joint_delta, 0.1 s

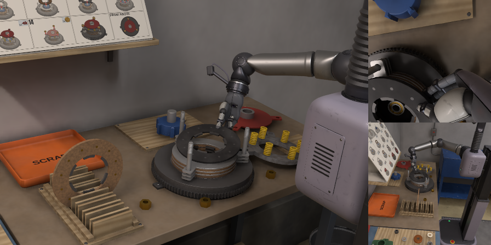R joints 94 42 74 71 -51 -80 83, 524 -99 94, -45 81 -36, 18 -32 -93, 0, tips 13 31 103, 20 43 105, 5 43 104, -8 35 48. Torso joints 780. Base. Camera -399 767 676, 71 -57 -41, -60 -80 8

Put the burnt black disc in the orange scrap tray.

R482497526449571449462500t508542468i493475484m498477483r500500500 B500500500
